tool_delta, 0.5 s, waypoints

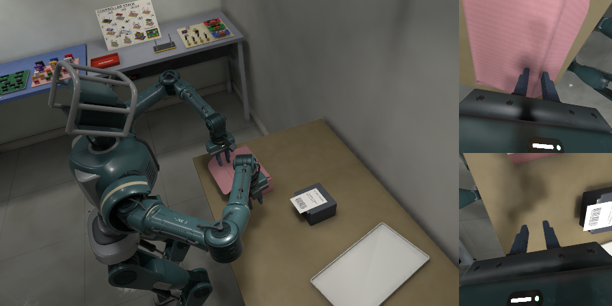R -29 976 798, 8 100 5, 90 -10 43, 30. L -147 996 1048, 1 100 2, -90 2 -43, 25. Base. Camera 1113, -8 67 74, 99 12 0

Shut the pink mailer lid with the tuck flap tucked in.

R500500501 L495488487500500500495 B500500500
